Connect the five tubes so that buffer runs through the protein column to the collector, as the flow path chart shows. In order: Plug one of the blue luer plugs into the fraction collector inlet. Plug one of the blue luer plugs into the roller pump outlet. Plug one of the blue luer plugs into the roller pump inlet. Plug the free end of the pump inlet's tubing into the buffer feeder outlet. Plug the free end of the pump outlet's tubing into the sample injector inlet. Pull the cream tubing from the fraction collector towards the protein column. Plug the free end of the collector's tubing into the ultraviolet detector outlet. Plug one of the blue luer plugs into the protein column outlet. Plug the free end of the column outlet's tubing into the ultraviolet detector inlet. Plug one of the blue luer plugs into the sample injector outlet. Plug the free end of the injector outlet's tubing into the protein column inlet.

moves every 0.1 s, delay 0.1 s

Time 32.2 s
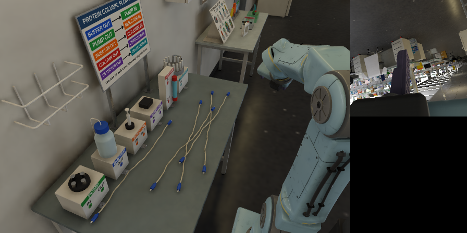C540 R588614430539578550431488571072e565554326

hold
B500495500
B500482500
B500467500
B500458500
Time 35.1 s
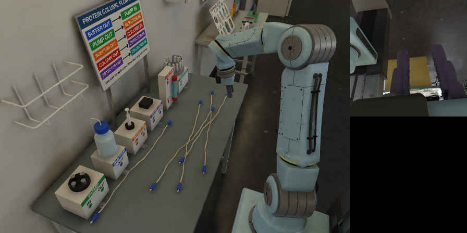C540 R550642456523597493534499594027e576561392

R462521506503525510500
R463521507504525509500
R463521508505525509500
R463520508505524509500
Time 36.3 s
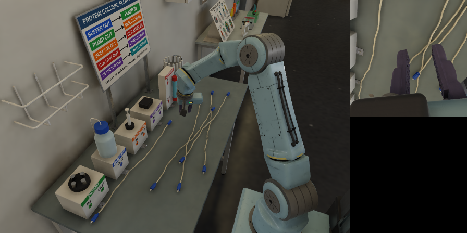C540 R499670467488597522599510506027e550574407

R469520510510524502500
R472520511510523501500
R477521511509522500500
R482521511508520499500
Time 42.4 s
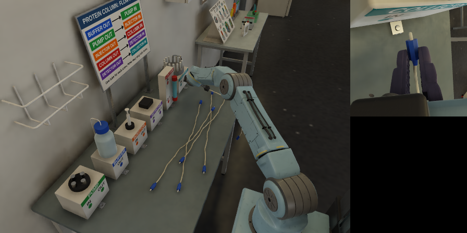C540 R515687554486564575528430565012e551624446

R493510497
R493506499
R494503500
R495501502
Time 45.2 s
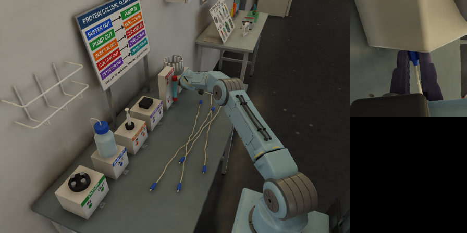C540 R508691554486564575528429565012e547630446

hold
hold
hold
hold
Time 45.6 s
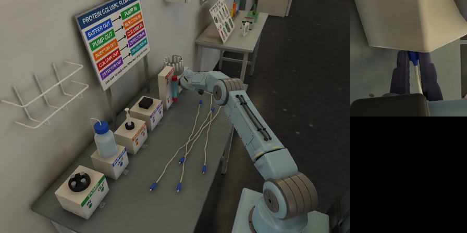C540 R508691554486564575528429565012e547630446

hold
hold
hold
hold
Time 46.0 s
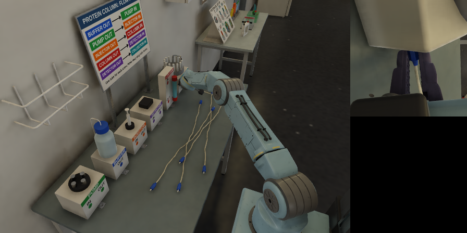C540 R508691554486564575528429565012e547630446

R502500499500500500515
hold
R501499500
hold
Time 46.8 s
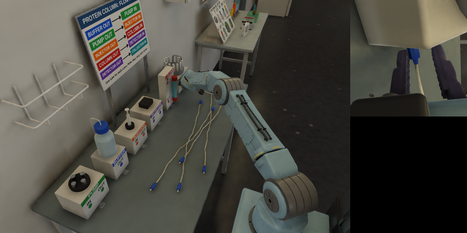C540 R508691554486564575528429565027e548628446

R508489484
R512483477500499500500
R514479467498495501500
R512479457495491501500
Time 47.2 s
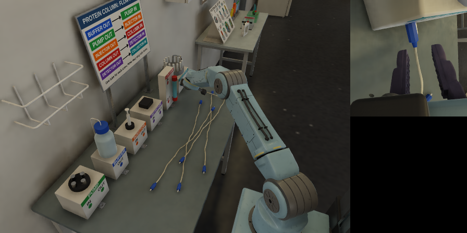C540 R512685545484564575527429566027e547611439

R507482448493488501500
R499487441492485501500
R491494439492484501500
R486499439492484501500
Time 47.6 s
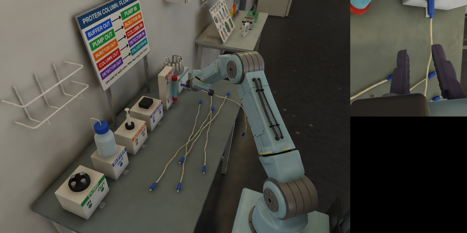C540 R515679525472570566516436575027e556595432

R482502437491483500500
R482503437491483500500
R482503438492483499500
R481503438492483499500
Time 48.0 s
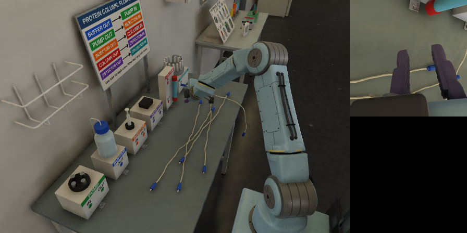C540 R507679495457577546495446584027e572585426

R482504438492483499500
R483503438492484498500
R482503438492484497500
R483503438492483497500e513507506
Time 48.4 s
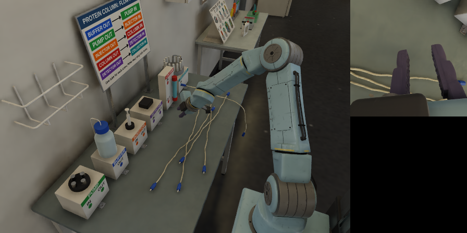C540 R500681468451583526472457586027e580585426

R484503439493483497500e508507506
R484502439493483496500e500506506
R484502437493483495500e494506506
R485503438493484495500e489506505
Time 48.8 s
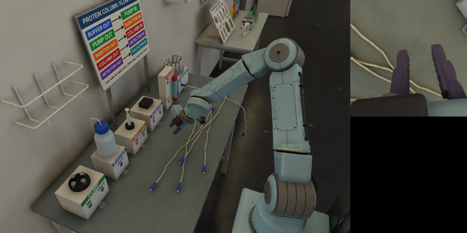C540 R493682441452588505449468580027e580586428

R485502439494484495500e483506505
R485502440495484495500
R486503444495485495500
R488505451496486495500
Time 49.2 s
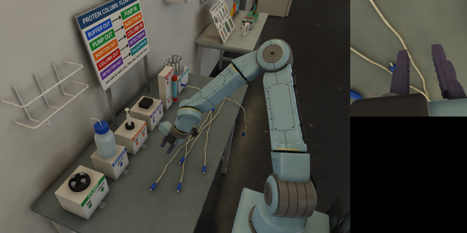C540 R488683417459590489431477569027e573587428

R489507461497488495500
R491510468497491496500
R492514477497492497500
R494517484498493497500
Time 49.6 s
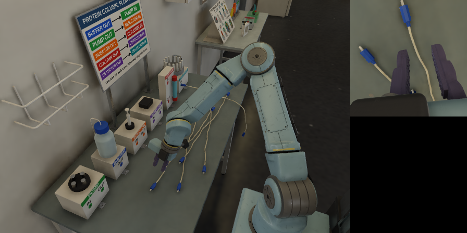C540 R483686399469592478419486556027e561590429

R496511492
hold
hold
hold
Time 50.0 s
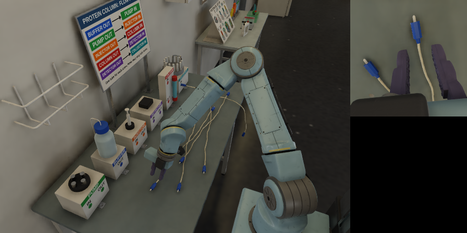C540 R481691394473593474415489551027e555594431

R495508497
R491516495e482510502
R491518495e482511502
R495515497e486508500
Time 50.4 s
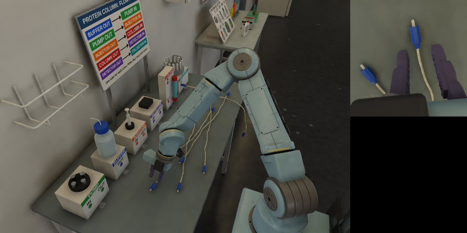C540 R479694393473593474415489552027e551596431

R497513498e489505499
R498512498500500500473
R498507500
R498502501
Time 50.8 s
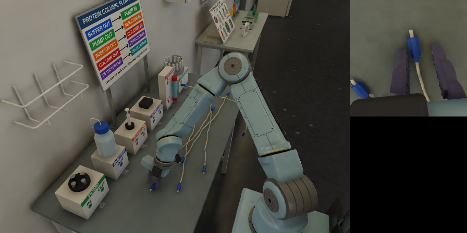C540 R477701392473593474415489551024e546599431

hold
hold
hold
R499491500500501500500
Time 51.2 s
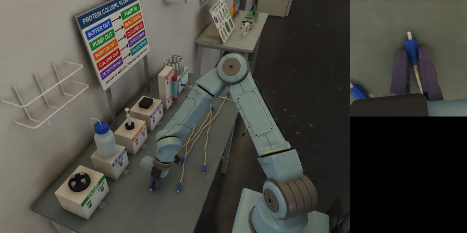C540 R477701393473593474415489551012e546599431

R497482500500503500500
R496479500499510499500
R494480499498518498500
R492480498498522498500
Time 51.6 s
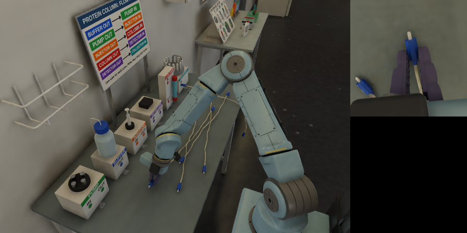C540 R475695393471593476419490558012e548595429

R488480496498524498500
R483484493498525498500
R479489491498526498500
R477494490498526498500
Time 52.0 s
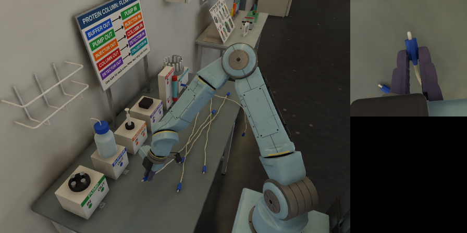C540 R469686390466593485449495586012e542581413

R477497489498526499500
R476499489498526500500
R476501490497526500500e473494465
R476502493497526499500e474499469
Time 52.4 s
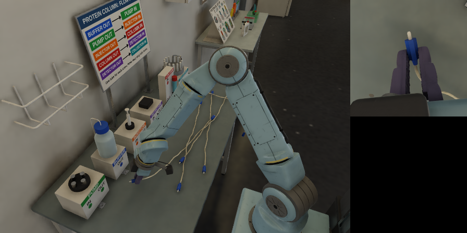C540 R458685385463593496487499599012e529577396

R476504495497526500500e475501468
R476506498498525501500
R479507501498522500500
R484506503498517500500
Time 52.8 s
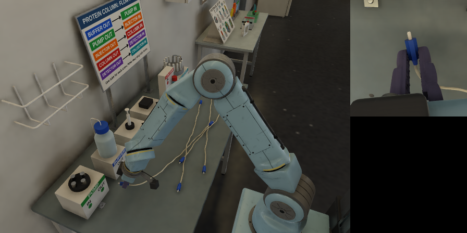C540 R448687384463593506524504597012e519579384

R490504504499512501500
R495502503500507500500
hold
R500501500500500500500
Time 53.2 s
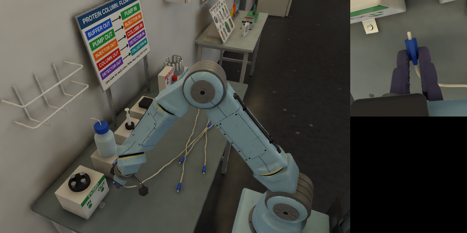C540 R444688385464593510539506592012e516580381

hold
hold
R496501494
R491503487
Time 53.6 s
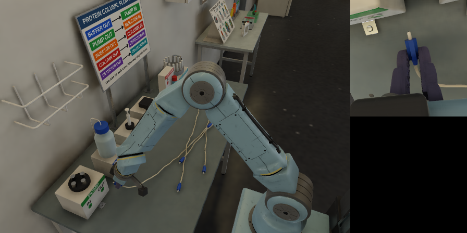C540 R444689385464593510539506592012e515580380

R488505485
R488505486
R491503491
R493501495
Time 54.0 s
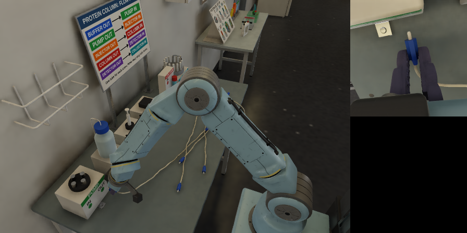C540 R439691378464593510539506592012e511583376

R494500499
R494500501
R494500503
R494500503
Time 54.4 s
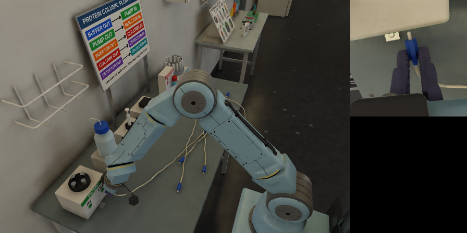C540 R436691378464593510539506592012e510584377

R493501503
R492500503
R491500504
R490501505
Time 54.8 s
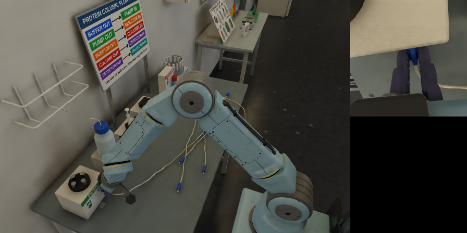C540 R434691379464593510540505592012e509585379

hold
R494500504
hold
hold
R497500501
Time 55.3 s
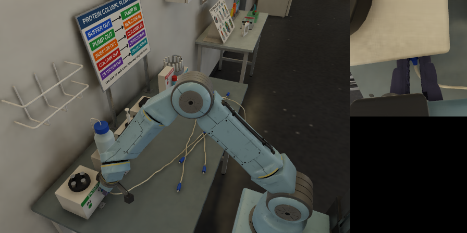C540 R433691380465593509540506592012e508586380

R500500500
R501500499
hold
hold
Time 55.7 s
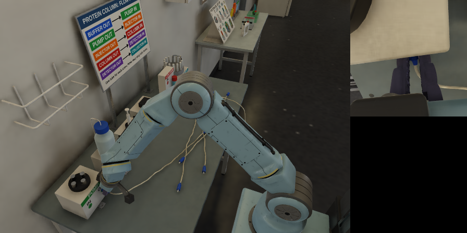C540 R433691380464593510539506592012e508585379

R501500500500500500515
hold
R501500500
hold
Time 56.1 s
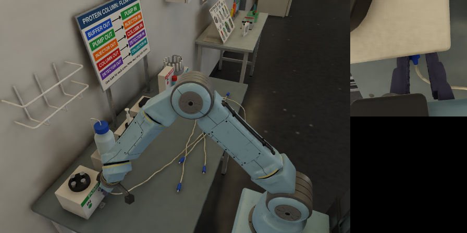C540 R433691379463593510539506592027e509585378

hold
hold
R502496498
R504491495
R511484493
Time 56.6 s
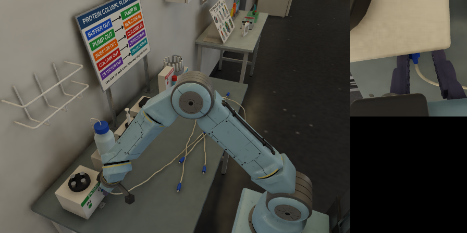C540 R434690379463593510539506592027e510584378

R518480493500499500500
R525481494501493500500
R530486495502485499500
R533492499502479499500
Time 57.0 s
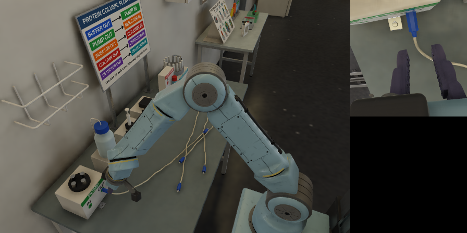C540 R443682376463592508532504595027e520575378

R535495503502476499500
R535498507502475500500
R535500510502475500500
R535502512503475500500
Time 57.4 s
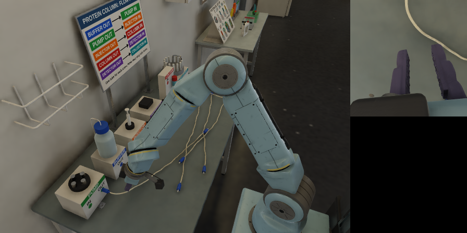C540 R457680377462593500501501600027e529572386

R533503514503474501500e531505541
R533503514502474501500
R534503516502475501500
R533503514502475502500
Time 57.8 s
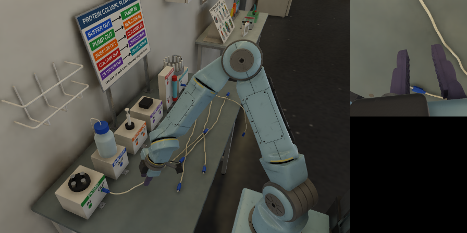C540 R472681383464593490462496593027e543574403

R532503514502475502500
R533503515502475502500
R534503515502475502500
R533504514502475502500
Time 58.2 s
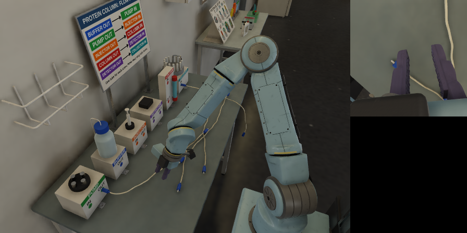C540 R489683390468592479427491568027e565583423

R532507513502475502500
R529511511501476503500
R524514508501479503500
R514516502501483501500
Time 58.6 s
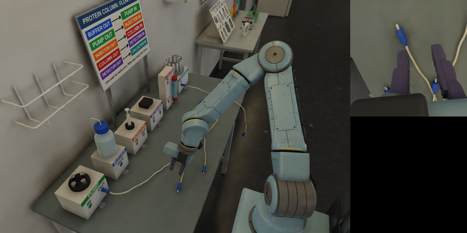C540 R502686396474592470408486537027e580594434

R504515497500488501500
R500509498500494501500
hold
hold
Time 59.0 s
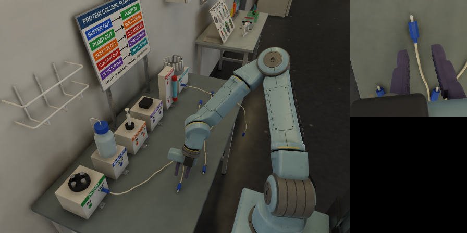C540 R505691396477592467404484523027e579598437

R499500500
R499501499
R497508495500501500500
R494515492500502499500
